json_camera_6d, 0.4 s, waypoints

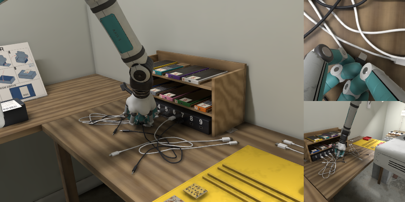R -42 86 1110, -4 75 66, 98 17 -13, 13, tips 0 -12 136, -21 7 91, 9 15 132, 13 1 116, 10 -10 116. Base. Camera 459, -7 -94 -34
{"arm": {"position": [-0.042, 0.086, 1.110], "rotation": [0.204, -0.640, 0.740, 0.978, 0.166, -0.127], "gripper": 0.013, "thumb": [0.000, -0.012, 0.136], "index": [-0.021, 0.007, 0.091], "middle": [0.009, 0.015, 0.132], "ring": [0.013, 0.001, 0.116], "little": [0.010, -0.010, 0.116]}, "base": [0.000, 0.000, 0.000]}

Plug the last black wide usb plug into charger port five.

{"arm": {"position": [-0.043, 0.071, 1.105], "rotation": [0.205, -0.641, 0.739, 0.978, 0.166, -0.128], "gripper": 0.000, "thumb": [0.000, -0.005, 0.131], "index": [-0.020, 0.007, 0.093], "middle": [0.005, 0.007, 0.127], "ring": [0.013, -0.005, 0.111], "little": [0.012, -0.005, 0.111]}, "base": [0.000, 0.000, 0.000]}
